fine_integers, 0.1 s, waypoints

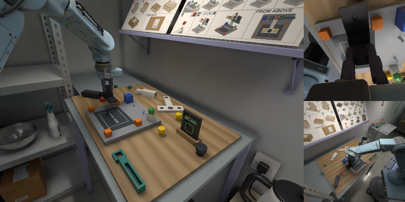R 608 -20 130, 0 0 -100, 76 -65 0, 19. Camera 43 -358 392, 87 19 -44, 24 -97 5
60812,-1982,12977,-28533,-13139,-29,1916

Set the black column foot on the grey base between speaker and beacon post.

59198,-11284,11823,-28561,-13140,-19,46
